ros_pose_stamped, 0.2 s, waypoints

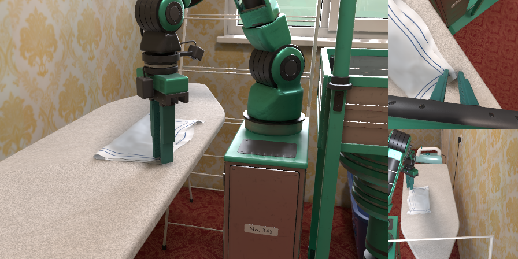R 436 418 857, 0 -1 -100, -72 69 0, 25. Camera 172 1146 1171, 25 -91 -32, -96 -26 0
pose: {position: {x: 0.4358, y: 0.4175, z: 0.8573}, orientation: {x: 0.391, y: -0.920, z: 0.003, w: 0.001}}
gripper: {position: 0.0250}

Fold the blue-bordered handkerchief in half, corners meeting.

pose: {position: {x: 0.4261, y: 0.4228, z: 0.8827}, orientation: {x: 0.379, y: -0.925, z: 0.003, w: 0.001}}
gripper: {position: 0.0650}
